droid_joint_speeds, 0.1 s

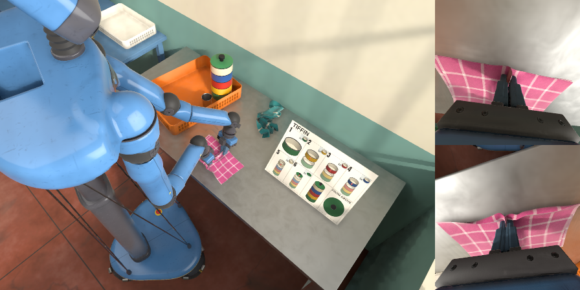R joints -36 -3 87 -6 -72 27, 400 -10 16, 23 5 -97, -18 98 0, 2. L joints -23 34 34 7 -79 -149, 502 7 16, -23 -4 -97, 18 -98 0, 7. Torso joints 822. Base. Camera 22 -720 1298, 30 50 -81, 85 -52 -1

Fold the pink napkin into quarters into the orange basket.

[0.00, 0.00, 0.00, 0.00, 0.00, 0.00, 0.98, 0.00, 0.00, 0.00, 0.00, 0.00, 0.00, 0.91, 0.000, 0.000, 0.000, 0.00]
